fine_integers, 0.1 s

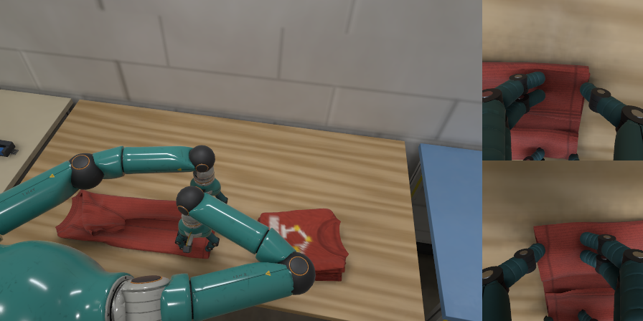R 347 -239 26, 0 1 -100, -10 99 1, 40, tips 0 -29 145, 12 28 146, -12 28 147. L 484 -226 29, 1 0 -100, 11 -99 0, 40, tips 0 29 146, 12 -28 147, -12 -28 147. Base. Camera -154 -503 1049, 63 17 -76, 25 -97 -1
34652,-23865,2632,-1600,31333,210,3973,0,-2896,14538,1151,2769,14645,-1151,2805,14691,48360,-22593,2914,31353,1781,214,3978,0,2901,14582,1152,-2783,14653,-1152,-2792,14677,0,0,0

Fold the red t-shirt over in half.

34652,-23864,2433,-1600,31331,208,4040,0,-2897,14535,1151,2866,14660,-1152,2816,14688,48359,-22594,2714,31355,1779,213,3959,0,2938,14565,1152,-2853,14662,-1152,-2867,14680,0,0,0
